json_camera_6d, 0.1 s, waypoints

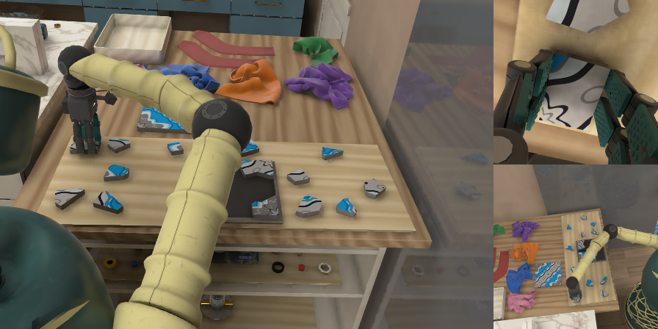R -434 -64 1295, -7 80 60, 5 60 -80, 51. Base. Camera 1615, 6 -79 -60
{"arm": {"position": [-0.434, -0.064, 1.295], "rotation": [0.996, 0.032, 0.082, 0.046, 0.604, -0.796], "gripper": 0.051}, "base": [0.000, 0.000, 0.000]}

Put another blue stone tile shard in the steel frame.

{"arm": {"position": [-0.432, -0.080, 1.282], "rotation": [0.996, 0.026, 0.087, 0.053, 0.606, -0.794], "gripper": 0.042}, "base": [0.000, 0.000, 0.000]}
